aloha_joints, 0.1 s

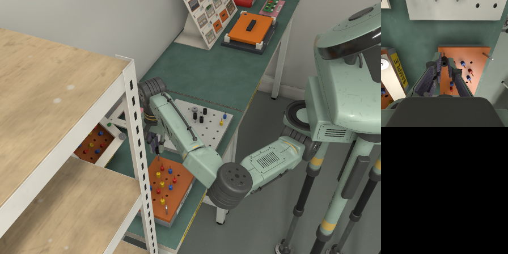R joints -55 102 74 105 -107 -102 55, 687 3 97, -1 -1 -100, -95 32 0, 13. Torso joints 569. Base. Camera 501 899 1094, 6 -71 -71, -100 -8 0
[-0.959, 1.789, 1.283, 1.832, -1.873, -1.780, 0.963, 0.11, 0.569, 0.000, 0.000, 0.000]

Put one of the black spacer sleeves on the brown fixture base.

[-0.960, 1.780, 1.290, 1.839, -1.864, -1.774, 0.962, 0.00, 0.569, 0.000, 0.000, 0.000]
